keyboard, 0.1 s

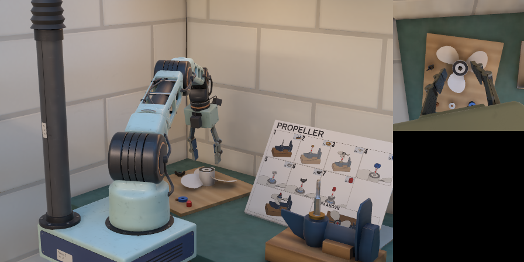R 33 633 2008, 11 97 20, 88 0 -47, 72. Base. Camera 744, 0 26 96, 100 0 0

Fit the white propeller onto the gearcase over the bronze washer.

> d1 f4
